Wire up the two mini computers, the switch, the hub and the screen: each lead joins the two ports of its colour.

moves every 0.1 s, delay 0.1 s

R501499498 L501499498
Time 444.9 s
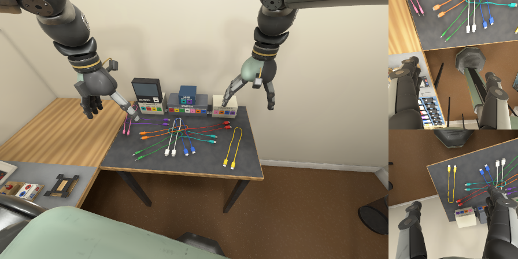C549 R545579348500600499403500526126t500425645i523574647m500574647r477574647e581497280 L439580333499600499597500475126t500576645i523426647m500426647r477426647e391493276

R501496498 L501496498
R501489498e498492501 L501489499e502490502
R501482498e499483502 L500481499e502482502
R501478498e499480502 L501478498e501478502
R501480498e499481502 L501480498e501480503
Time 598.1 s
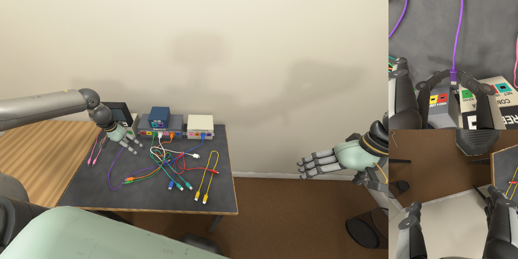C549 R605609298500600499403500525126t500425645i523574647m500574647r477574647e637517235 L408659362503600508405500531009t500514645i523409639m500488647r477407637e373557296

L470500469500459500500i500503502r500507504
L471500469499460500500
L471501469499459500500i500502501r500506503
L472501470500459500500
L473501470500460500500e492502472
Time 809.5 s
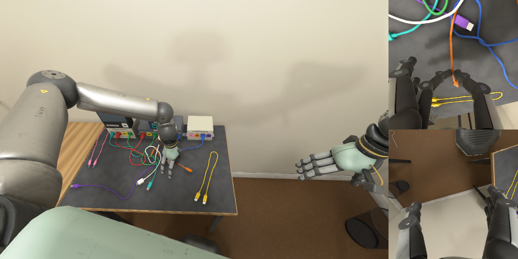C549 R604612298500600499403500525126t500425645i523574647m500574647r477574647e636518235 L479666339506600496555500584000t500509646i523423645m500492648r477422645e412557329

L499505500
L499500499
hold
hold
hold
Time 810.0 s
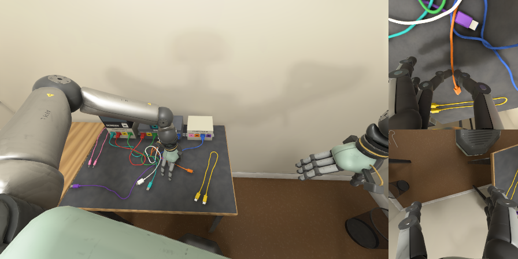C549 R604612298500600499403500525126t500425645i523574647m500574647r477574647e636518235 L479670339506600496555500584000t500509646i523423645m500492648r477422645e413559329

Lt500489495i500497499m500515493r500498499
Lt500498497i500488494m500505496r500488494
Lt500508498i500482489m500493498r500486492
Lt500511499i500480487m500489499r500483490
Lt500512500i500487491m500488500r500487491
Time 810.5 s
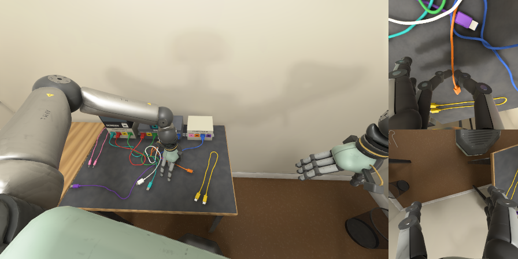C549 R604612298500600499403500525126t500425645i523574647m500574647r477574647e636518235 L479670339506600496555500584002t500511645i523413640m500491646r477413641e413559329

Lt500507500i500491493m500493500r500488491
Lm500498500
hold
hold
hold
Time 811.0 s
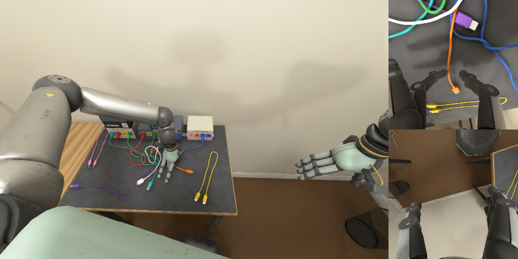C549 R604612298500600499403500525126t500425645i523574647m500574647r477574647e636518235 L479670340506600496555500584023t500521645i523398629m500481646r477398630e413559329

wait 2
L501496499500499500500
L503490497500496500500
L510488494500491499500
L520491490498484496500
L527497487497480494500
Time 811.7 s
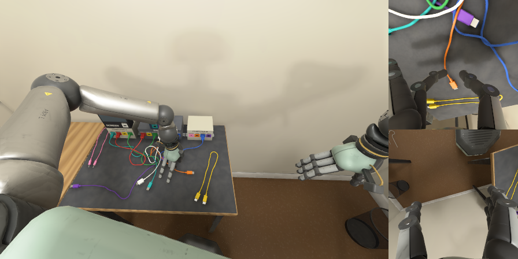C549 R604612298500600499403500525126t500425645i523574647m500574647r477574647e636518235 L481667339507600497548500587023t500521645i523397629m500481646r477398630e413558329

L529502487498479494500
L522504491499483495500
L511502495499491497500
hold
L499499499
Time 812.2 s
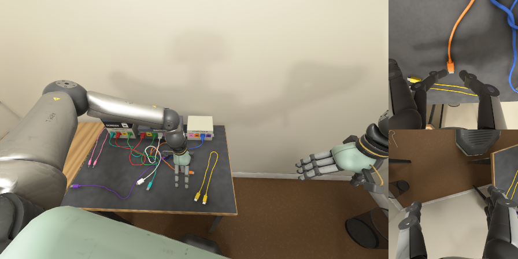C549 R604612298500600499403500525126t500425645i523574647m500574647r477574647e636518235 L493668334517599497519500598023t500521645i523397629m500481646r477398630e415563330

hold
hold
Re498505501 L499507496499501500500
L498514494498502500500
L498513495
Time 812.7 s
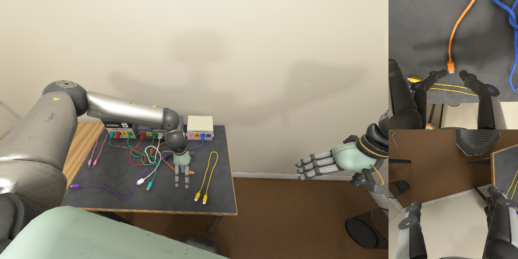C549 R604611298500600499403500525126t500425645i523574647m500574647r477574647e636517235 L493668333517598496520501598023t500521645i523397629m500481646r477398630e415563330

L499508499
L499509499
L499509499
L499505499
hold
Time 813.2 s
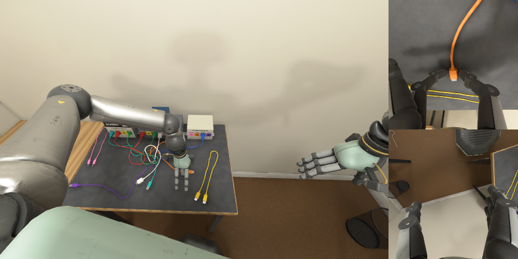C549 R604610298500600499403500525126t500425645i523574647m500574647r477574647e636517235 L493673332517598494521502598023t500521645i523397629m500481646r477398630e416566330

hold
L499503499t500497500m500503500
L498506499t500496500m500504500
L497506499m500504500
Lt500497501m500504500
L496506498t500497501m500504501
